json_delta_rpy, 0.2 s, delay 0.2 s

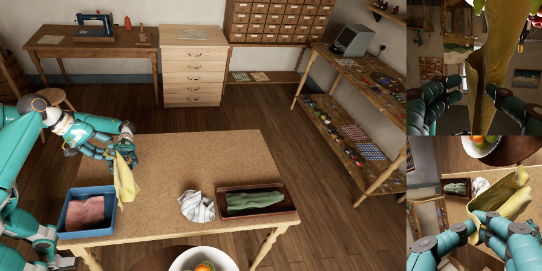R 583 -47 427, 65 0 -76, -76 0 -65, 0, tips 0 -4 142, 12 4 145, -12 2 145. L 576 29 243, 0 -100 -4, 100 0 0, 29, tips 0 23 145, 12 -23 146, -12 -22 146. Base. Camera 764 -577 1000, 14 71 -69, 99 -13 7

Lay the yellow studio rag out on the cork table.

{"left": {"position": {"x": 0.0, "y": -8.2, "z": -0.4}, "grip": 0.24, "thumb": {"thumb_x": 0.0, "thumb_y": 2.8, "thumb_z": 0.8}, "index": {"index_x": 0.0, "index_y": -2.0, "index_z": 1.0}, "middle": {"middle_x": 0.0, "middle_y": -2.8, "middle_z": 0.5}}}
